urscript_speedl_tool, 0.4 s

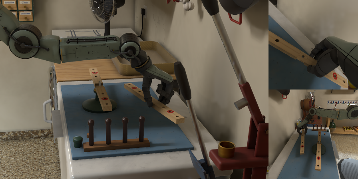R 98 599 1473, 0 100 0, 91 0 41, 25, tips 20 32 148, 31 76 150, 9 76 150, -13 51 67. Base. Camera 681, 1 35 94, 100 -3 0

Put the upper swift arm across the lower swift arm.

speedl(in_tool([0.065, -0.039, -0.121, 0.01, 0.01, -0.32]), a=5)
rq_move(232)
set_thumb([0.000, 0.000, 0.000])
set_index([0.000, 0.000, 0.000])
set_middle([0.000, 0.000, 0.000])
set_ring([0.000, 0.000, 0.000])
set_base([0.000, 0.000, 0.000])
